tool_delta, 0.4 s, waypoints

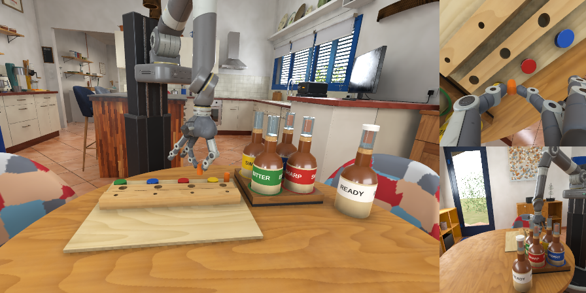R -59 261 717, -2 100 2, -84 -3 53, 16, tips 0 -23 175, 30 113 167, 0 16 177, -30 108 170. Camera 348, 1 26 97, 100 -5 0

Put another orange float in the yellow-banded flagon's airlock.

R463468395499500494485t500507498i500489506m500490497r500500499
